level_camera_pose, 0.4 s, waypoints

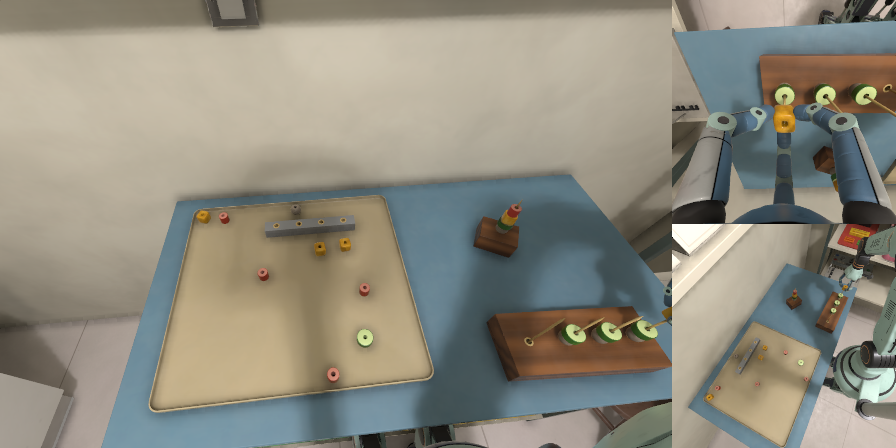R 595 502 200, 0 100 0, -89 0 45, 25, tips 0 -21 146, 18 10 146, -18 10 146. Base. Camera 1469, 0 79 62, 100 0 0
R649626300500600500411500545025t500500500i500500500m500500500 B500500500

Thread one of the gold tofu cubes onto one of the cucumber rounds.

R649638300500600500411500545024m500501500
